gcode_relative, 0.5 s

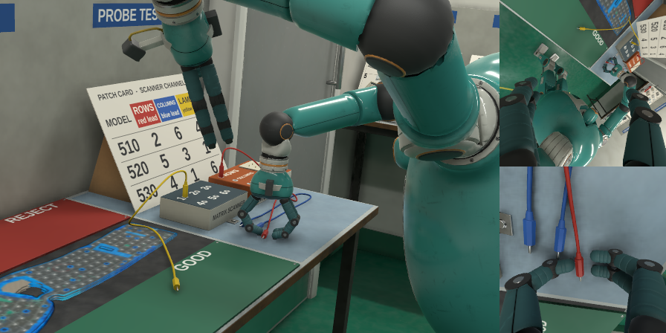R 471 -22 -1, -3 4 -100, -90 -43 1, 20, tips 0 -19 129, 12 18 130, -12 18 130. L 307 421 366, 10 -56 -82, 71 -54 45, 126, tips 0 75 145, 12 -74 147, -12 -74 147. Base. Camera -291 1177 542, 55 -79 -27, -81 -58 8

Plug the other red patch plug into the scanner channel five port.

T1 G91 G1 X-5.0 Y-2.2 Z-1.4 A0.0 B0.0 C0.0 S20.6
